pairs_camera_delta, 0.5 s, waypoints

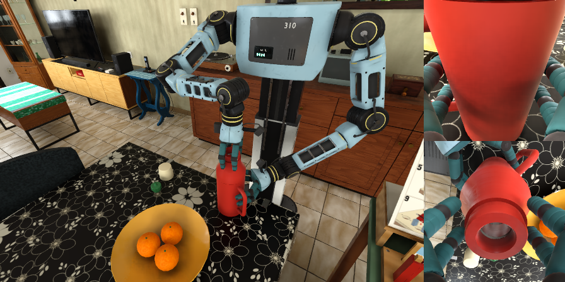R 63 53 678, 4 82 57, -27 56 -78, 66, tips 19 -41 130, 19 41 131, -19 41 131, -19 -41 131. L 81 174 766, -93 34 -10, -29 -54 79, 89, tips 19 52 131, 19 -53 132, -19 -53 132, -19 52 132. Base. Camera 677, -4 -82 -57

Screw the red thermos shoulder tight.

R: position x=+0 y=+0 z=+1 rotation rx=+0.0 ry=-0.3 rz=-0.2 grip=-15 thumb thumb_x=+0 thumb_y=+7 thumb_z=+0 index index_x=+0 index_y=-5 index_z=+0 middle middle_x=+0 middle_y=-5 middle_z=+0 ring ring_x=+0 ring_y=+5 ring_z=+0 | L: position x=+0 y=+0 z=+0 rotation rx=-0.1 ry=-0.2 rz=+0.2 grip=-15 thumb thumb_x=+0 thumb_y=-33 thumb_z=-1 index index_x=+0 index_y=+48 index_z=-6 middle middle_x=+0 middle_y=+48 middle_z=-6 ring ring_x=+0 ring_y=-47 ring_z=-6 | base forward=+0 left=+0 turn_left=+0.0
